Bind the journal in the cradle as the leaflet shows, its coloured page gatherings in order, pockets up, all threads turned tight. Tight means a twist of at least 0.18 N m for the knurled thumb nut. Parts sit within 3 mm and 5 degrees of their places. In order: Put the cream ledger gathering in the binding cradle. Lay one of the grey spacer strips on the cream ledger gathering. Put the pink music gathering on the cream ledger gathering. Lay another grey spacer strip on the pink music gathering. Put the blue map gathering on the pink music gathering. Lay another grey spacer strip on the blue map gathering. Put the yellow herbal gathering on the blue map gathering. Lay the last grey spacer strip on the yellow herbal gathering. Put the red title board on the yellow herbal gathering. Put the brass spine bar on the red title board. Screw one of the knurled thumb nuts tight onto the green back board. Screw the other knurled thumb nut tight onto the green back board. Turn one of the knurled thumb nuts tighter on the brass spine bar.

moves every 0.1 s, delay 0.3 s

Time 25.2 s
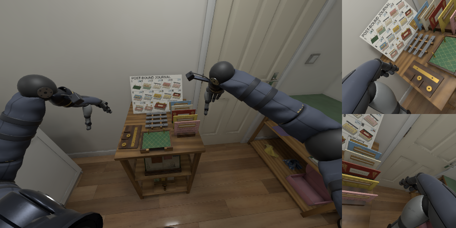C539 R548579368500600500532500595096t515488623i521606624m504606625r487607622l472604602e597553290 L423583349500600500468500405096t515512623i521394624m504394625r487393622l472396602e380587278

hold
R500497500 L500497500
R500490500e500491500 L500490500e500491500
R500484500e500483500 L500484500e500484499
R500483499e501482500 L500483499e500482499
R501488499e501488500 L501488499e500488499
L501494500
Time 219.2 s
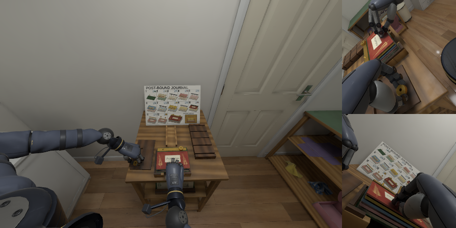C539 R502637323498569572498428569000t512549621i521550625m503553627r487546621l472549609e549635205 L455645331500600500400500504017t515470624i524439625m506437625r490460560l479461554e379560292

L513484506500471500500r499499499l500499499
L514486506500471499500
L513487505500472500500
L513488505500472500500r500499499l500499499
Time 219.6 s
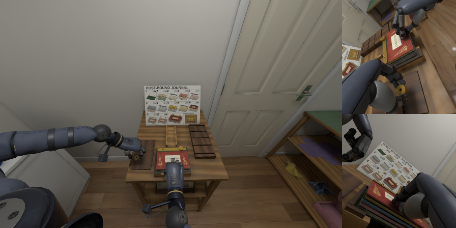C539 R502637323498569572498428569000t512549621i521550625m503553627r487546621l472549609e549635205 L459634333499600500404499472017t515470624i524439625m506437625r490459558l479460552e376557286

L513488505500470500500
L514489506500468500500
L515492508500466500500e515505530
L516496508500464500500e525506540
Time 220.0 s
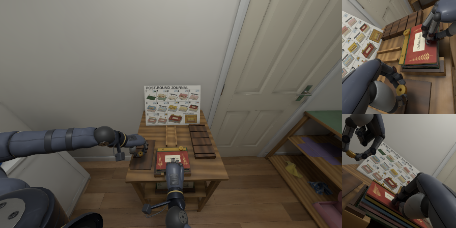C539 R502637323498569572498428569000t512549621i521550625m503553627r487546621l472549609e549635205 L465629335499600500424499435017t515470624i524439625m506437625r490458557l478458551e376557287

L517498508501462500500
L517501507500462500500
L517502507500463500500
L517501507500463500500e550512542
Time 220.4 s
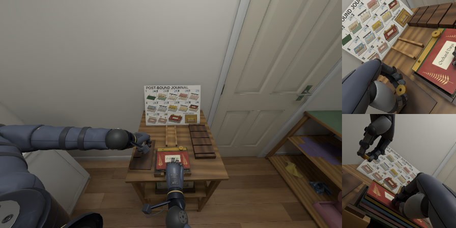C539 R503637323498569572498428569000t512549621i521550625m503553627r487546621l472549609e549635205 L471625338499600500467500406017t515470624i524439625m506437625r490458556l478458551e383559299

L517501506499462500500
L517502506499462501500
L516503506499463501500e552500527
L516502507499463501500e550483525
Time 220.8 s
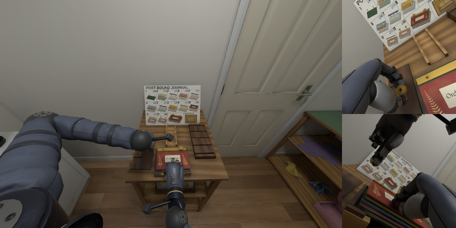C539 R503637323498569572498428569000t512549621i521550625m503553627r487546621l472549609e549635205 L479625341501600501523501403017t515470624i524439625m506437625r490458556l478458551e402565318

L516500507499463500500e548476520
L517500506500464500500e544476515
Re502498501 L515501507500467501500e539478510
L512503506499471501500e533481507
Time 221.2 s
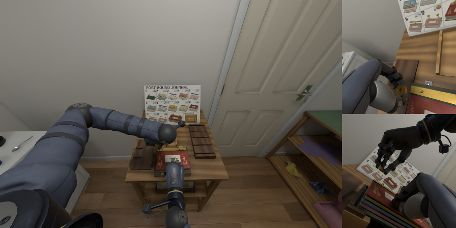C539 R502637323498569572498428569000t512549621i521550625m503553627r487546621l472549609e549635205 L486626343500600500572500430017t515470624i524439625m506437625r490458556l478458551e424564331

L508504504500481500500e521487503
L504504502500491500500e511494501
hold
hold
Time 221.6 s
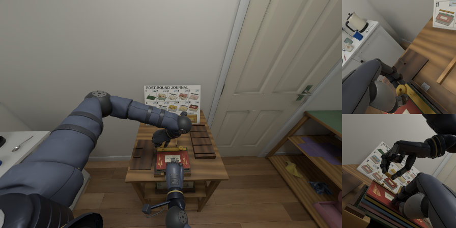C539 R502637323498569572498428569000t512549621i521550625m503553627r487546621l472549609e549635205 L492627346499600499596501471017t515470624i524439625m506437625r490458556l478458551e441555335

L500500500500500500500
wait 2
L501502500e501497500
L501504500e502495500
Re500500500 L501506501500499499500e503496500
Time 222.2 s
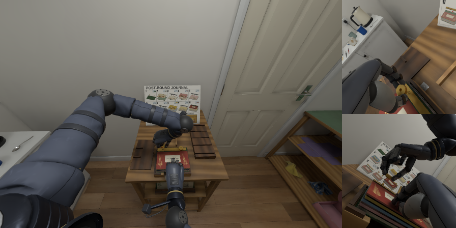C539 R502637323498569572498428569000t512549621i521550625m503553627r487546621l472549609e549635205 L492628346499600500597501475017t515470624i524439625m506437625r490458556l478458551e444553336

L500507501e502497500
L500508501e503499500
Re500499500 L500507501
L500505501
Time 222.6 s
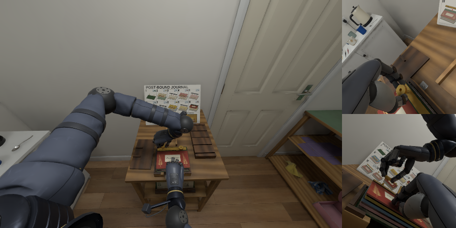C539 R502637323498569572499428569000t512549621i521550625m503553627r487546621l472549609e549636206 L492629346500600500597500476017t515470624i524439625m506437625r490458556l478458551e445552336

L500505500
L500504499
L500503500
hold
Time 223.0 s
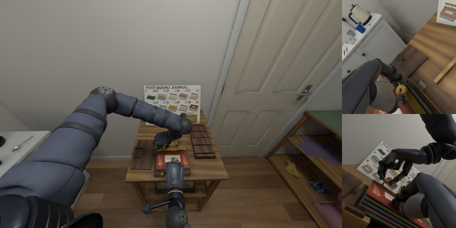C539 R502637323498569572498428569000t512549622i521550625m503552627r487546621l472549609e549635205 L492632347500600499597500476017t515470624i524439625m506437625r490458556l478458551e446552336

L501501500
L501501500
hold
hold
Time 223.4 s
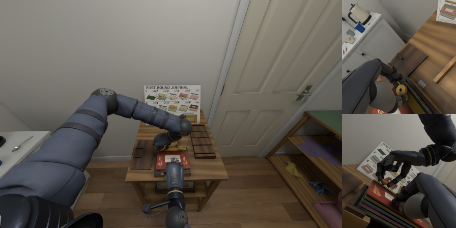C539 R502637323498569572498428569000t512549621i521550625m503553627r487546621l472549609e549635205 L492634346500600500597500476017t515470624i524438626m506437625r490458556l478458551e446553336

L500500500500514500500t502476491i498513495m499513494r500499499
L500500500500530500500t502474490i498514494m499514494
L500500500500543500500
L500500500500551500500e477485496
L500500500500555500500
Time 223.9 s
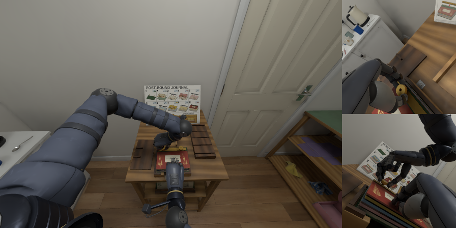C539 R502637323498569572498428569000t512549621i521550625m503553627r487546621l472549609e549635205 L492634346500600500595500468017t515470624i524439625m506438625r490458556l478458551e446552336

L500500500500556500500e456497490
L500500499500556499500e444508484
L500500499500556499500e439511478
L499500500500556500500
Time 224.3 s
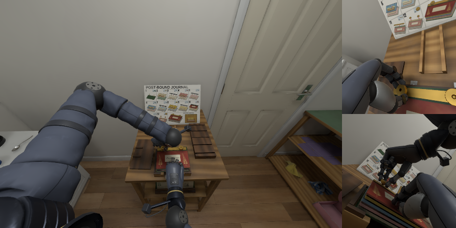C539 R502636323497569572499428569000t512549621i521550625m503553627r487547621l472549609e549635206 L492633346500600500548500412016t515470624i524439625m506438625r490457556l478458551e436546334

L499500500500556500500
L500501500500553499500e475482483
L500501499499550499500
L499500500499538499500
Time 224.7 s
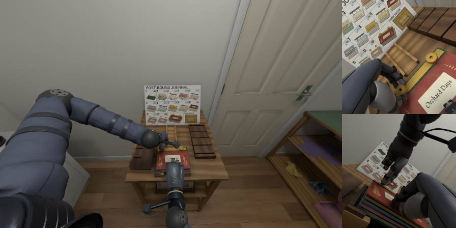C539 R503637323498569572498428569000t512549621i521550625m503553627r487546621l472549609e550635205 L493634346499600500465500406016t515470624i524439625m506438625r490457556l478458551e412549326

L500500501500523499500e512478502
L500500501500515500500e505493501
L499500501499514500500e502499501
L500500502500514500500e501501501
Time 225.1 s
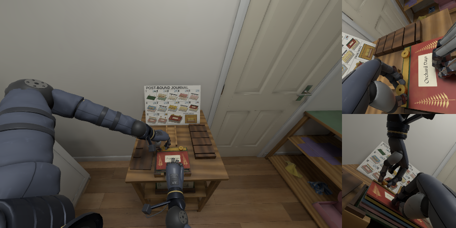C539 R503637323498569572498428569000t512549621i521550625m503553627r487546621l472549609e549635205 L492634346500600500412500453016t515469624i524439625m506437625r490457556l478458551e409537322

L500500501501514500500
L500500501500514500500
L500500501500514500500e487528497
L500500501500520500500e488534497
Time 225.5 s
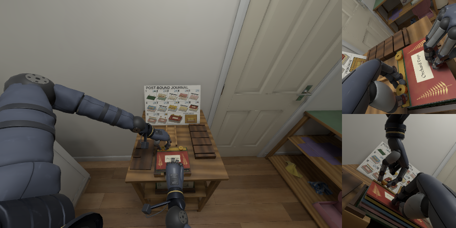C539 R502637323498569572498428569000t512549621i521550625m503553627r487546621l472549609e549635205 L492634346500600500404500473016t515470624i524439625m506438625r490457556l478458551e410536323

L500500501500529501500e494540500
L500500501500535500500
L500500501500541500500
L500500501500549500500
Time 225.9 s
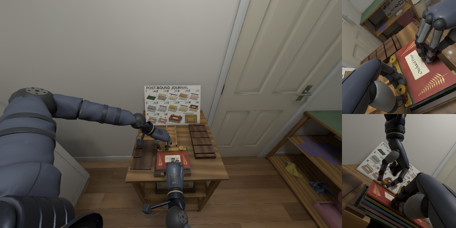C539 R503637323498569572498428569000t512549621i521550625m503553627r487546621l472549609e549635205 L492634346500600500400500497016t515470624i524439625m506438625r490457556l478458551e405547321

L500500501500555500500
L501500501500557500500e546507521
L501500501500557500500
L501500501500557500500e549500516
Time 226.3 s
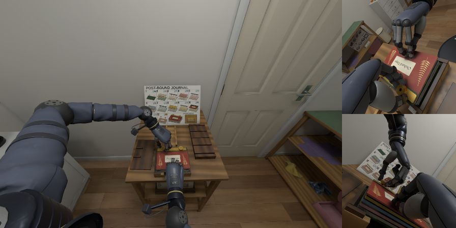C539 R502637323498569572498428569000t512549621i521550625m503553627r487546621l472549609e549635205 L492634346500600500417500556016t515470624i524439625m506438625r490457556l478458551e411558326

L501500501501557501500e548492513
L501500501501557501500e543489509
L501500501501557501500
L501500501501557501500e528491503
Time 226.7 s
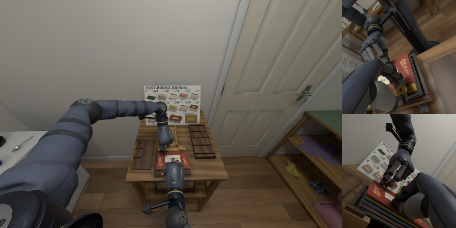C539 R503637323498569572498428569000t512549621i521550625m503553627r487546621l472549609e549635205 L492634346502600499489501599016t515470624i524439625m506438625r490457556l478458551e431561333

L501500501501544501500
L501500501501521501500
L501500501501506501500
hold
